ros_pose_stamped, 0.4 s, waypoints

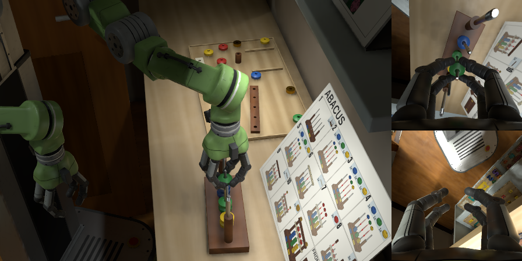R 168 -186 64, 0 0 -100, 46 89 0, 30, tips 18 -23 146, 18 23 147, -18 23 147, -18 -23 147. L 524 -79 132, 0 0 -100, 78 63 0, 6, tips 19 11 145, 18 -11 145, -18 -9 145, -18 11 145. Base. Camera 721 -854 982, -24 71 -66, 96 29 -4
right_pose: {position: {x: 0.1683, y: -0.1859, z: 0.0643}, orientation: {x: 0.235, y: 0.972, z: 0.000, w: 0.000}}
right_gripper: {position: 0.0296}
right_thumb: {thumb_x: 0.0184, thumb_y: -0.0229, thumb_z: 0.1464}
right_index: {index_x: 0.0184, index_y: 0.0227, index_z: 0.1467}
right_middle: {middle_x: -0.0184, middle_y: 0.0227, middle_z: 0.1467}
right_ring: {ring_x: -0.0184, ring_y: -0.0228, ring_z: 0.1467}
left_pose: {position: {x: 0.5238, y: -0.0787, z: 0.1319}, orientation: {x: -0.433, y: -0.902, z: -0.001, w: 0.003}}
left_gripper: {position: 0.0056}
left_thumb: {thumb_x: 0.0194, thumb_y: 0.0108, thumb_z: 0.1454}
left_index: {index_x: 0.0184, index_y: -0.0108, index_z: 0.1453}
left_middle: {middle_x: -0.0184, middle_y: -0.0093, middle_z: 0.1448}
left_ring: {ring_x: -0.0184, ring_y: 0.0105, ring_z: 0.1450}
base: {forward: 0.0000, left: 0.0000, turn_left: 0.000}

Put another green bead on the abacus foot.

right_pose: {position: {x: 0.1684, y: -0.1860, z: 0.0642}, orientation: {x: 0.235, y: 0.972, z: 0.000, w: 0.000}}
right_gripper: {position: 0.0301}
right_thumb: {thumb_x: 0.0184, thumb_y: -0.0234, thumb_z: 0.1467}
right_index: {index_x: 0.0184, index_y: 0.0234, index_z: 0.1469}
right_middle: {middle_x: -0.0184, middle_y: 0.0234, middle_z: 0.1469}
right_ring: {ring_x: -0.0184, ring_y: -0.0234, ring_z: 0.1469}
left_pose: {position: {x: 0.5242, y: -0.0782, z: 0.0718}, orientation: {x: -0.433, y: -0.901, z: -0.001, w: 0.001}}
left_gripper: {position: 0.0000}
left_thumb: {thumb_x: 0.0185, thumb_y: 0.0027, thumb_z: 0.1421}
left_index: {index_x: 0.0184, index_y: 0.0022, index_z: 0.1393}
left_middle: {middle_x: -0.0184, middle_y: 0.0022, middle_z: 0.1399}
left_ring: {ring_x: -0.0184, ring_y: -0.0017, ring_z: 0.1399}
